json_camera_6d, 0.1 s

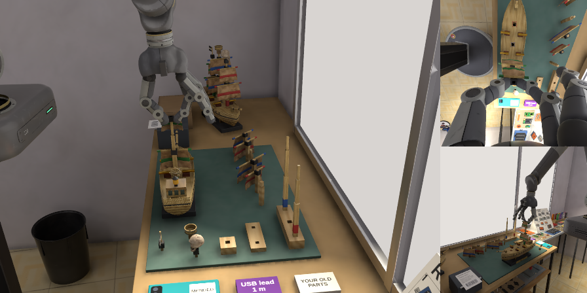R -121 -76 1052, 8 89 46, 99 -13 8, 9, tips 0 -17 176, 30 94 176, 0 14 178, -30 95 176. Base. Camera 668, -3 -90 -43
{"arm": {"position": [-0.121, -0.076, 1.052], "rotation": [-0.125, -0.446, 0.886, 0.989, -0.127, 0.076], "gripper": 0.009, "thumb": [0.000, -0.017, 0.176], "index": [0.030, 0.094, 0.176], "middle": [0.000, 0.014, 0.178], "ring": [-0.030, 0.095, 0.176]}, "base": [0.000, 0.000, 0.000]}

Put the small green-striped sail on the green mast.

{"arm": {"position": [-0.121, -0.071, 1.054], "rotation": [-0.126, -0.444, 0.887, 0.989, -0.128, 0.076], "gripper": 0.000, "thumb": [0.000, -0.010, 0.173], "index": [0.030, 0.094, 0.176], "middle": [0.000, 0.003, 0.173], "ring": [-0.030, 0.094, 0.176]}, "base": [0.000, 0.000, 0.000]}
